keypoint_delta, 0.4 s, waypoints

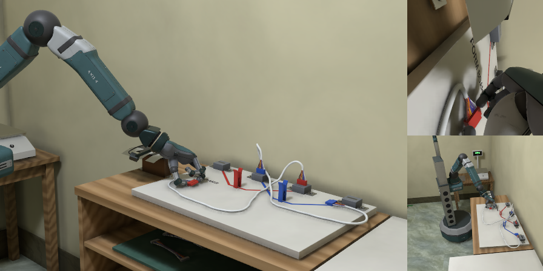R -19 479 1392, 40 74 -54, 80 0 60, 20, tips 17 23 107, 17 71 108, 6 44 73. Base. Camera 505, 0 24 97, 100 -2 0

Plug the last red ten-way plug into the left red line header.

R487507498531487504524476497t500500500i500500500m500500500 B500500500
